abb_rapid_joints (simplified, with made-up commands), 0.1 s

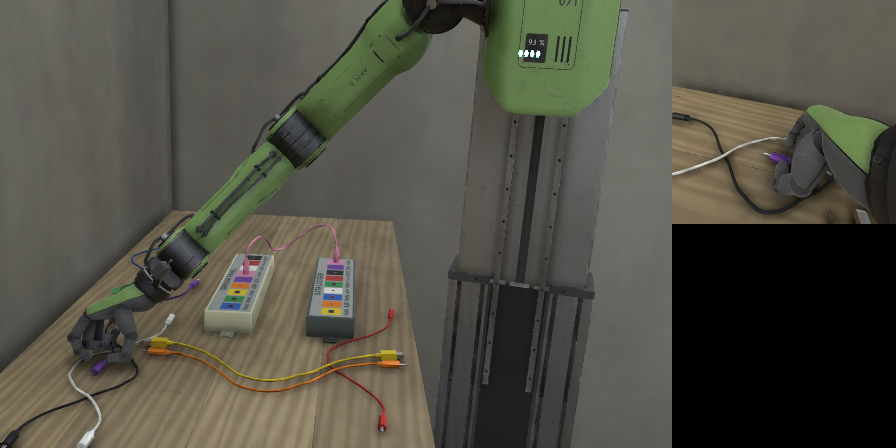R joints -14 44 52 -16 109, 323 -635 12, 44 5 -90, 16 -99 3, 14, tips 17 26 106, 17 67 108, 6 43 74, -10 40 66. Torso joints 906. Base. Camera 1161 10 543, -92 -28 -27, -30 95 4
MoveAbsJ [-13.5,44.0,52.0,-15.5,109.3], v10, fine, tool0;
g_MoveTo 14.1;
Set_thumb [17.0,26.1,106.5];
Set_index [17.3,67.3,108.1];
Set_middle [5.8,43.1,73.7];
Set_ring [-10.0,40.5,66.0];
Set_torso [906.0];
Set_base [0.0,0.0,0.0];

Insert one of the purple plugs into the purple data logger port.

MoveAbsJ [-11.1,42.6,48.8,-15.2,108.5], v150, fine, tool0;
g_MoveTo 14.3;
Set_thumb [17.0,26.2,106.5];
Set_index [17.3,67.1,108.1];
Set_middle [5.8,43.3,73.5];
Set_ring [-10.0,40.2,65.6];
